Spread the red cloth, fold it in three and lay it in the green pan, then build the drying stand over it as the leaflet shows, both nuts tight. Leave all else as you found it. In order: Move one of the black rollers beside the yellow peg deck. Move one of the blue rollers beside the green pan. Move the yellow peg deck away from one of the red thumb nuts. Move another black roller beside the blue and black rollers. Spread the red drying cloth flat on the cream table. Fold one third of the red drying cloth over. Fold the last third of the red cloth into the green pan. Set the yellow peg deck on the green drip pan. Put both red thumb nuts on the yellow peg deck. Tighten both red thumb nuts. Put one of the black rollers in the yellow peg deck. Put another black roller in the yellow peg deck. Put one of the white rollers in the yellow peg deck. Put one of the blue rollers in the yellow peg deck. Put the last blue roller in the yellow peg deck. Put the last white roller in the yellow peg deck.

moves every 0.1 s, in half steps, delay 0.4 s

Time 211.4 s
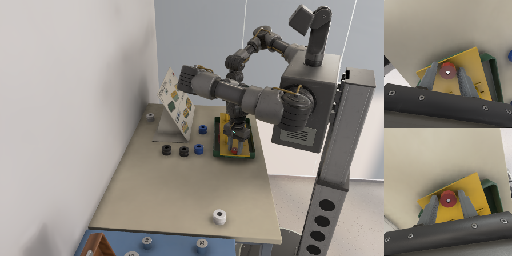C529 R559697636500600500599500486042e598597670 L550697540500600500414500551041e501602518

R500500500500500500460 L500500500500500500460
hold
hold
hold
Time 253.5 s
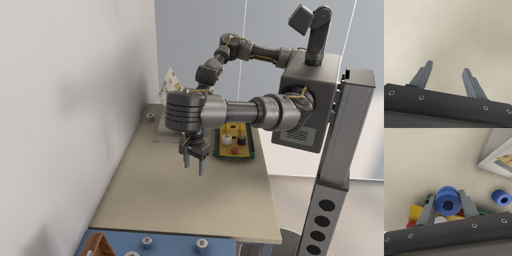C529 R519683567499600501457499590045e547592613 L503681484500600500424500565062e496589428

R586510572499512498500
R570522559499510498500
R550530542499506498500
R525538522
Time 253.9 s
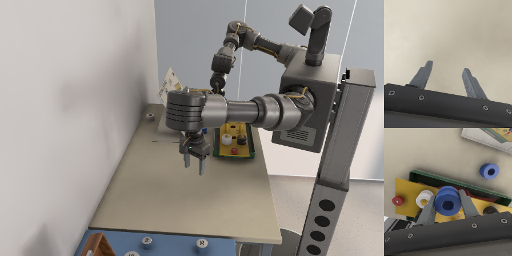C529 R537679582499600500462499593045e558584630 L503681483500600500424500565062e496589428

R508542506502502499500
R500546500
R500546500
R500544500e491532498
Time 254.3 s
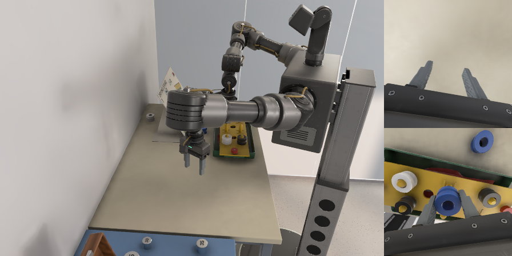C529 R546685589499600500466500594045e563589641 L503681484500600500424500565062e496589428

R501542502500500500512e494528500
R500526500
hold
R500502500
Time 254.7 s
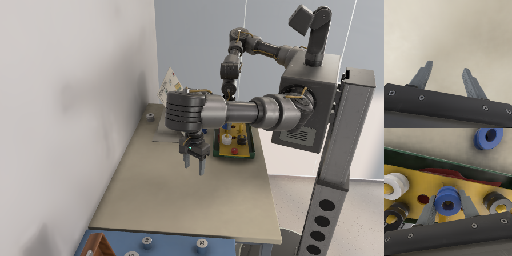C529 R546694589500600501466499594045e561596640 L503681484500600500424500565062e496589428

R500496500
R500472500
R499444502498500501506
R484430511
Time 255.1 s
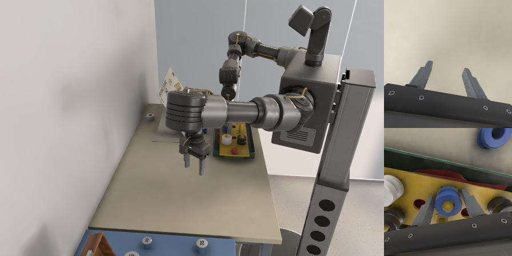C529 R546698589500600501466499594057e560599640 L503681484500600500424500565062e496589428

R463434522500500500500
R432450539502502499500e511460501
R411474551500506500500e503480497
R404506556500514500500e495506497 L498500501
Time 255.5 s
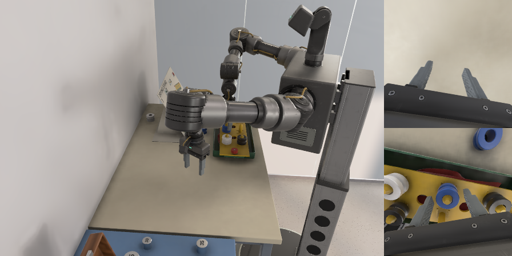C529 R544688590499600500466500594063e563592641 L503681484500600500424500565062e496589428

R411532551500520500500e485530492
R428542544500520500500e479536485
R447538532501516502500
R470522517
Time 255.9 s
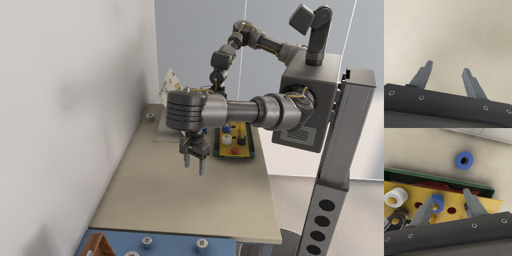C529 R528682599500600500471500596063e564587641 L503681484500600500424500565062e496589428

hold
hold
hold
R500532500
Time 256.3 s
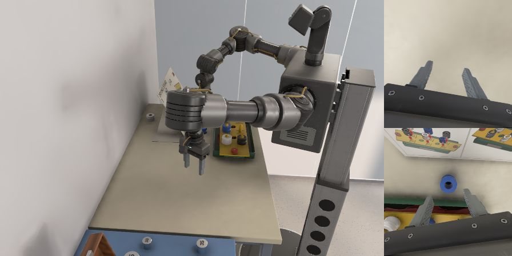C529 R516689607500600500482500598063e561593639 L503681484500600500424500565062e496589428

R500564500
R502574499
R500564500
R502556499
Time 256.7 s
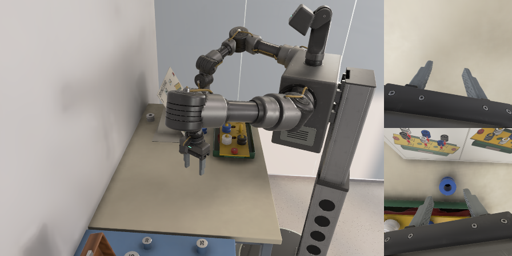C529 R516693607500600500482500598063e560595639 L503681483500600500424500565062e496589428

R500548500
R500530500
R500512500
hold
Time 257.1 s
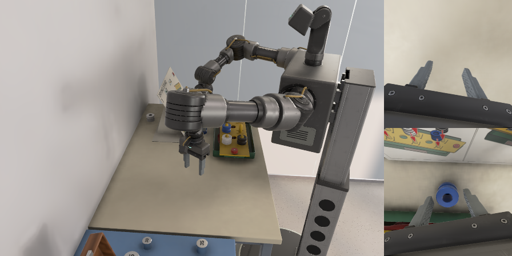C529 R516707606500600500482500598063e559605638 L503681484500600500424500565062e496589428

R502500499500500500460
R502498499500500500460
R500500500500500500460
R500500500500500500460
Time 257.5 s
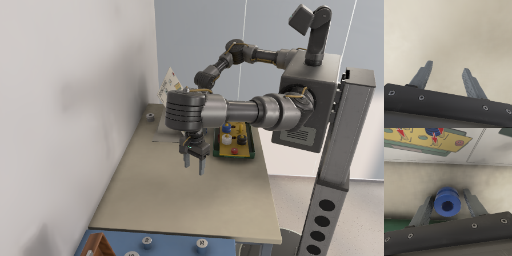C529 R516710606499600500482500598063e558608638 L503681484500600500424500565062e496589428

R500500500500500500490
R500500500500500500490e498492499
R501496502500500500490
R500476500
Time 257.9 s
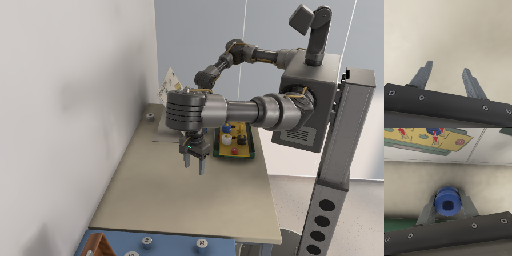C529 R516709606500600500482500598044e558608638 L503681484500600500424500565062e496589428

R500452500
R500436500
R502428499
R501432498
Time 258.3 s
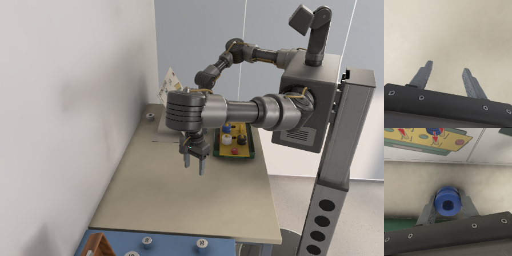C529 R516706606499600500482500598044e558606638 L503681484500600500424500565062e496589428

R500442500
R500466500
hold
hold
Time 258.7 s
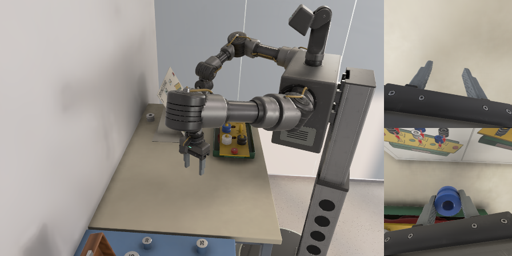C529 R516694606499600500482500598044e560597639 L503681484500600500424500565062e496589428

hold
R534492500e515486516
R569482500e533474534
R594474501
R602474501
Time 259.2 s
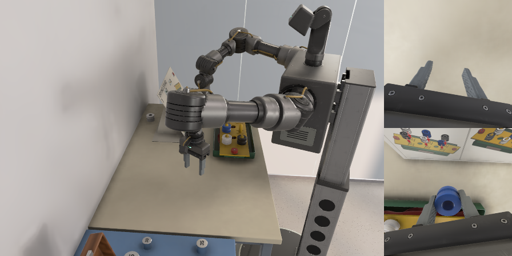C529 R516689606500600500482500598044e561594639 L503681484500600500424500565062e496589428

R606472500
R606474500
R605478510499504498500
R602486522499508498500e561482544
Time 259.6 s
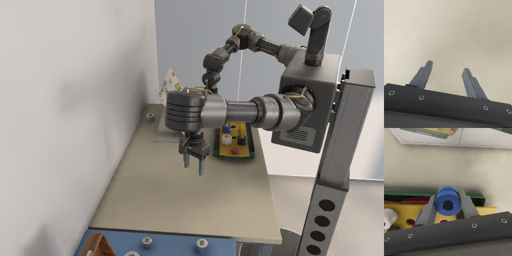C529 R533685607499600500482499598044e569589648 L503681484500600500424500565062e496589428

R594496537499512498500
R580508543499514498500
R551528531499510498500
R523542514
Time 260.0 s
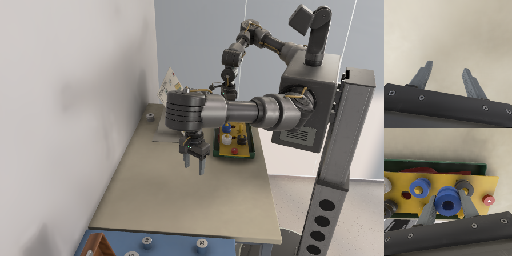C529 R552681608499600500484500599044e581586657 L503681483500600500424500565062e496589428

R505550503502502499500
R498550501
R500550500
R500546500500500500513
